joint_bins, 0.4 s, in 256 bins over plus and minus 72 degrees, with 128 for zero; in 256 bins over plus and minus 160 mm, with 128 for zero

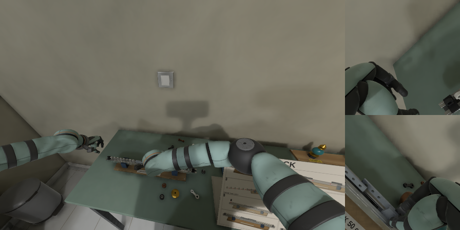R joints 90 4 -95 80 72 -90 134, 449 137 71, 0 0 -100, 100 1 0, 0, tips 13 32 105, 15 45 106, 6 38 52. L joints 22 94 -40 105 69 -41 58, 458 478 113, 0 0 -100, -99 -13 0, 13, tips 12 -21 104, 13 -58 105, 5 -36 62. Torso joints 264. Base. Head 10 31. Camera 137 18 627, 79 14 -59, 16 -99 -1

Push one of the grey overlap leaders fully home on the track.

129 129 129 130 130 127 128 0 128 121 130 127 135 130 128 128 128 129 126 129 134 122 121 137 42 128 128 128 128 128 128 128 128 128 128 128 128 128 128 128
